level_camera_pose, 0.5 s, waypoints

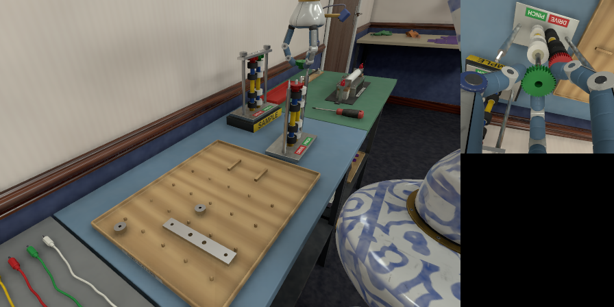R 200 173 769, 0 100 0, -75 0 -66, 31, tips 0 -22 146, 21 12 146, -20 12 146. Base. Camera 1220, -2 52 85, 100 4 0
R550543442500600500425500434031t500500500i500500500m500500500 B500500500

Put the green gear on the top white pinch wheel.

R550549442500600500425500434016t500509497i489494496m510494496
